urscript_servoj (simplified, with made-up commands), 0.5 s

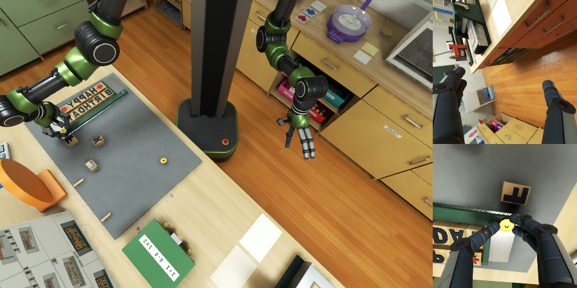R joints 52 33 48 -16 -115 -26, 373 -639 37, 3 -2 -100, 88 -47 3, 17, tips 0 -17 145, 12 15 147, -12 19 147. L joints 10 -12 124 0 -100 -1, 496 294 176, 77 14 -62, -61 -9 -78, 126, tips 0 75 145, 12 -74 147, -12 -74 147. Torso joints 691. Base. Camera 793 -92 869, -41 10 -91, 2 99 10
right: servoj([0.9113, 0.5710, 0.8336, -0.2837, -2.0062, -0.4624])
right: rq_move(221)
right: set_thumb([0.000, -0.017, 0.145])
right: set_index([0.012, 0.015, 0.147])
right: set_middle([-0.012, 0.019, 0.147])
left: servoj([0.1768, -0.2163, 2.1679, -0.0069, -1.7460, -0.0138])
left: rq_move(0)
left: set_thumb([0.000, 0.075, 0.145])
left: set_index([0.012, -0.074, 0.147])
left: set_middle([-0.012, -0.074, 0.147])
set_torso([0.691])
set_base([0.000, 0.000, 0.0000])

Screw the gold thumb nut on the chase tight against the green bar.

right: servoj([0.8548, 0.4498, 1.0643, -0.6057, -1.8034, -1.1621])
right: rq_move(201)
right: set_thumb([0.000, -0.022, 0.145])
right: set_index([0.012, 0.022, 0.147])
right: set_middle([-0.012, 0.022, 0.147])
left: servoj([0.1776, -0.2154, 2.1666, -0.0065, -1.7459, -0.0144])
set_base([0.000, 0.000, -0.0004])
